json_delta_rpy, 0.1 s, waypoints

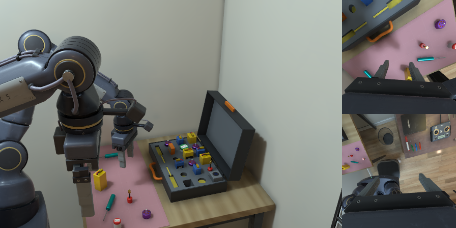R 365 -254 1255, 0 0 -100, 0 -100 0, 110. L 417 308 911, 1 0 -100, -42 -91 0, 56. Base. Camera 444 -771 1669, 10 87 -47, 99 -12 0

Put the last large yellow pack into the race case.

{"right": {"position": {"x": 0.9, "y": -0.3, "z": -0.1}, "rotation": {"roll": 0.0, "pitch": -0.1, "yaw": 0.0}}, "left": {"position": {"x": -79.0, "y": -11.9, "z": -3.5}, "rotation": {"roll": 0.1, "pitch": 0.2, "yaw": -12.8}}}
